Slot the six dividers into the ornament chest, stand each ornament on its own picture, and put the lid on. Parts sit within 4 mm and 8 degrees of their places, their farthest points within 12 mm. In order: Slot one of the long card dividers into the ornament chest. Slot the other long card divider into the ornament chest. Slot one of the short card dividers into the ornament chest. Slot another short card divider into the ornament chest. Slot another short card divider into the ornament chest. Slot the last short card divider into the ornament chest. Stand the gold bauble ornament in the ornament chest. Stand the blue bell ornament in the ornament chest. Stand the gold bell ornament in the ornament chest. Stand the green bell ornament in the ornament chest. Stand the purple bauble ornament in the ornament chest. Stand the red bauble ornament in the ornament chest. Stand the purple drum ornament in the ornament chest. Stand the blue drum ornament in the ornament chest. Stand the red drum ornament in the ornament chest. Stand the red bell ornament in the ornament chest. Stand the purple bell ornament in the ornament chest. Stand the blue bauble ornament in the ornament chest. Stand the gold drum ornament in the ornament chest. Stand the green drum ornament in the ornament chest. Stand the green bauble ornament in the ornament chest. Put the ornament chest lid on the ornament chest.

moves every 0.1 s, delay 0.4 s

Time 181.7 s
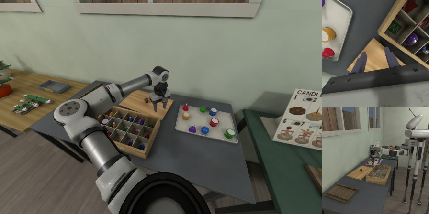C544 R501620370499600500412499453050e434565314

R555500508
R555500508
R555500507
R555500507
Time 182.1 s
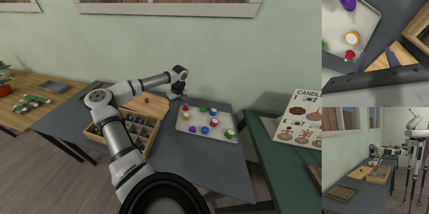C544 R521619373500600500412500453053e446564323

R555500508501500500503
R555500508
R555500508500501500500
R555500508
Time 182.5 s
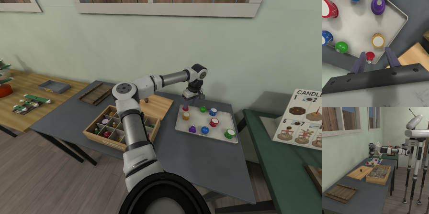C544 R544619376500600500411500454053e465564333

R552504507
R548509506
R536513505
R521514504
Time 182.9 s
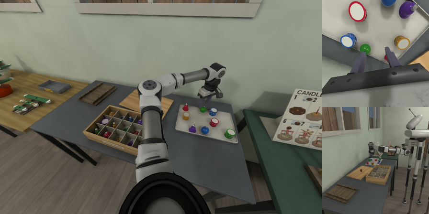C544 R568619380499600499411499454054e488565338

R508512502
R502508501
R500504500
hold
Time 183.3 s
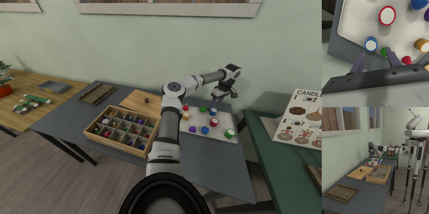C544 R587623382499600499411499455056e509567338

hold
hold
R501506500
R501513499501500500497
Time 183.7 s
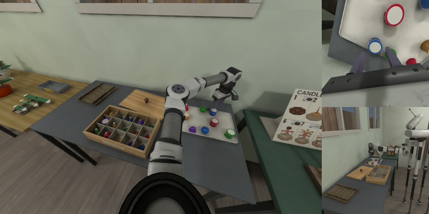C544 R589626382500600499411499455056e511569338

R501519499
R500521499
R500518499
R500512500
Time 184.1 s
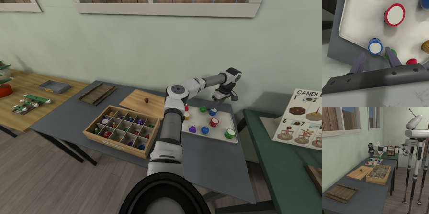C544 R590628382500600500411500455056e511570338

R500507500
R500504500
R500502500
hold
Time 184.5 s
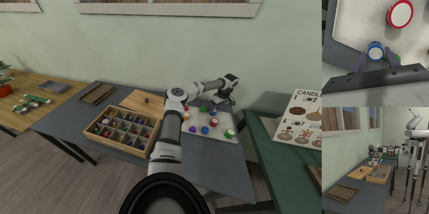C544 R590636382500600500411500455053e511574339

R500500500500500500497
hold
hold
hold
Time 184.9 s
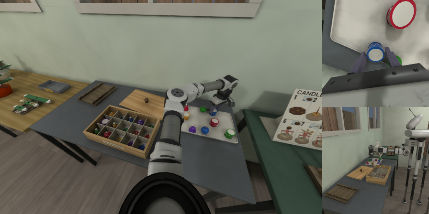C544 R590637382500600500411500454053e511575339

R500500500500500500497
hold
R500500500500500500497
hold
R500500500500500500497
hold
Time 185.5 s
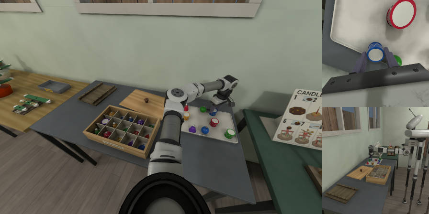C544 R590637382500600500411500454047e511575339

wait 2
R500491500
R500480500
R500465500
R497455500
R484456499
R468465497
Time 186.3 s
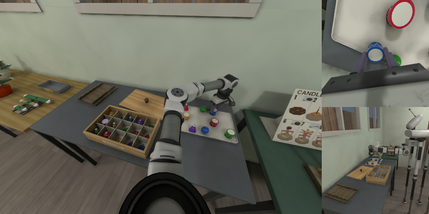C544 R590635382500600500411500455044e511574339

R454481497499500500500
R448493496
R445500495499501500500
R445501495
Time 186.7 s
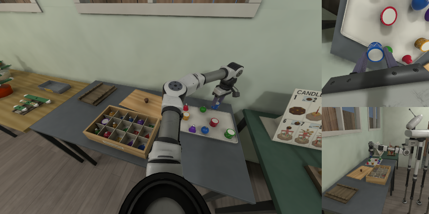C544 R585618382500600501411500455044e508566338

R445501495
R445501495
R445500495
R445500495
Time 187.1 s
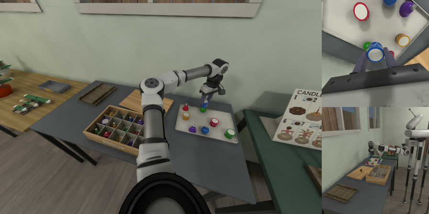C544 R564615380500600500410500456044e487562338

R446500495499501500500e456504481
R446500495e458505479
R445500495
R445500495
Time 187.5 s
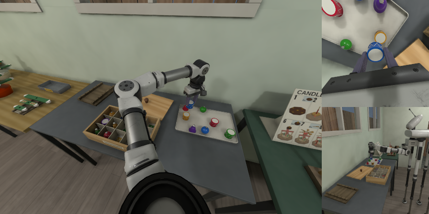C544 R540615378500600500410500456044e465562333

R445500495
R445500495500501500500
R445500495
R445500495
